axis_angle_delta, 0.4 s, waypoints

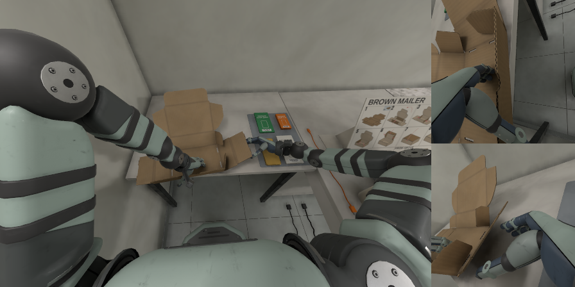R 465 -179 805, -24 94 -25, 97 22 -13, 75, tips 12 -5 104, 17 81 107, 4 84 105, -11 85 102. L 370 73 773, -21 23 -95, -69 66 31, 81, tips 13 31 89, 18 -111 90, 3 -106 93, -10 -111 88. Base. Head -5 54. Camera 124 -8 1339, 58 -5 -81, -8 -100 0

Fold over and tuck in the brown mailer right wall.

right position: 7.7 3.0 -1.3; rotation: -0.32 0.11 0.94 1.7; thumb: 0.0 0.0 0.0; index: 0.0 0.4 -0.2; middle: 0.0 -0.1 0.0; ring: 0.0 0.0 0.0
left position: 0.2 0.3 -0.3; rotation: 0.21 0.18 -0.96 2.6; thumb: -0.1 0.0 0.1; index: 0.0 0.1 0.0; middle: 0.1 -0.9 -0.4; ring: 0.0 0.1 -0.1
base: 0.0 0.0 0.0
